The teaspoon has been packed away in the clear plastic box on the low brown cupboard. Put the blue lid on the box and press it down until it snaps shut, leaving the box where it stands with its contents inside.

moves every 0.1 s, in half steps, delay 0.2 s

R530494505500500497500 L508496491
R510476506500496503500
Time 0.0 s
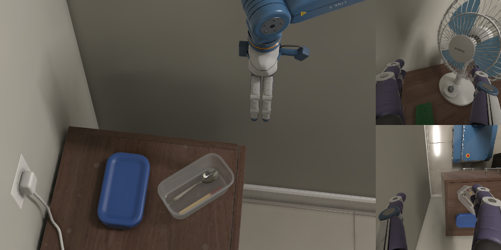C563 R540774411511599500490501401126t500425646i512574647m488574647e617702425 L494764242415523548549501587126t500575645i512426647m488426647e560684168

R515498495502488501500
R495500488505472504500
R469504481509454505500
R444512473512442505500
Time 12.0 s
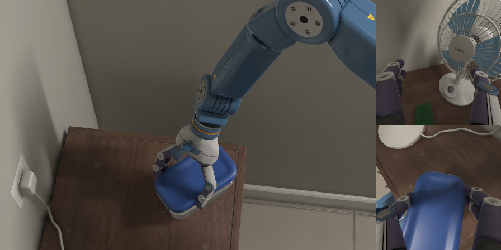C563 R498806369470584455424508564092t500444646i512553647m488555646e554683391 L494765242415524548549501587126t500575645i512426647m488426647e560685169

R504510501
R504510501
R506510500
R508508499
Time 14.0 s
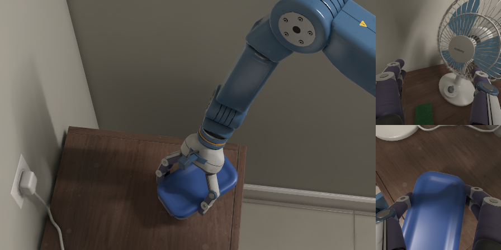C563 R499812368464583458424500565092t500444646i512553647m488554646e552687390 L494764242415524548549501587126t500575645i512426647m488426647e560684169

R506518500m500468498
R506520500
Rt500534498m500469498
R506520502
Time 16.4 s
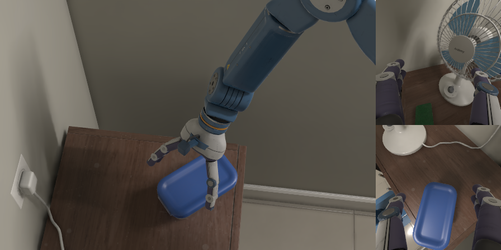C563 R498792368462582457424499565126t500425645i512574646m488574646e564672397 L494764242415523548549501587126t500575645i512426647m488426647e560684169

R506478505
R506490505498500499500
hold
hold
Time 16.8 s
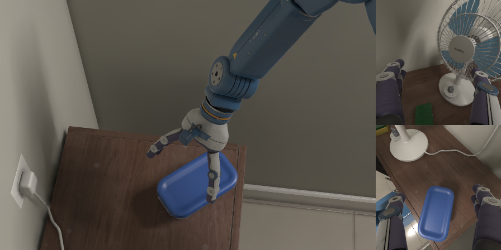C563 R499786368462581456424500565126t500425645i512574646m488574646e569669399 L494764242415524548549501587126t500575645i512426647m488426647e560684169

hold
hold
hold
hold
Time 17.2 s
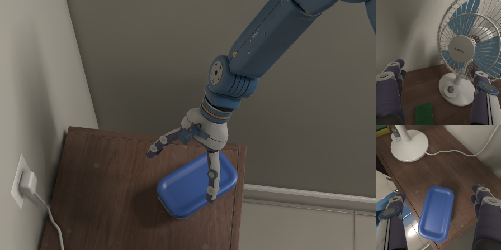C563 R499786368462581455424500565126t500425645i512574646m488574646e568669399 L494764242415524548549501587126t500575645i512426647m488426647e560684169

R506498505
hold
hold
hold
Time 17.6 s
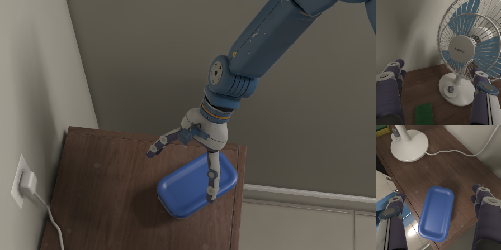C563 R498786368462581455424500565126t500425645i512574646m488574646e568669399 L494764242415524548549501587126t500575645i512426647m488426647e560684169

hold
hold
hold
hold
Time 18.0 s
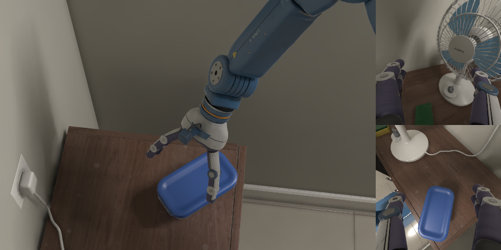C563 R498786368462581455424500565126t500425645i512574646m488574646e568669399 L494764242415524548549501587126t500575645i512426647m488426647e560684169

hold
hold
hold
hold
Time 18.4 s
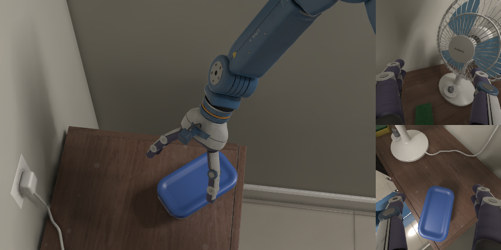C563 R499786368462581455424500565126t500425645i512574646m488574646e568669399 L494764242415524548549501587126t500575645i512426647m488426647e560684169

hold
hold
hold
hold
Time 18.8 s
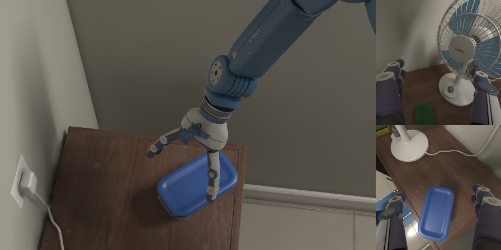C563 R498786368462581455424500565126t500425645i512574646m488574646e568669399 L494764242415524548549501587126t500575645i512426647m488426647e560684169

hold
hold
hold
hold
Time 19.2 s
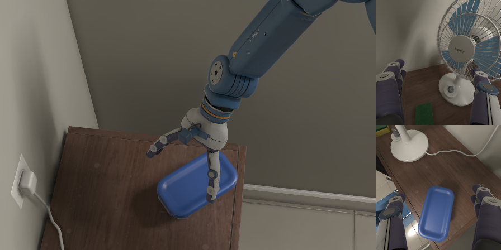C563 R498786368462581455424500565126t500425645i512574646m488574646e568669399 L494764242415524548549501587126t500575645i512426647m488426647e560684169

done
